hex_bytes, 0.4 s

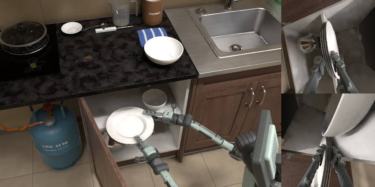R 43 1396 1182, -92 18 34, 20 98 3, 21. L -8 1398 998, -47 24 85, -8 -97 23, 21. Camera 1952, 0 72 70, 100 -1 0

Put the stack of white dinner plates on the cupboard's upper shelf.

8008008007F47FE8099E3800800800800800800FFF
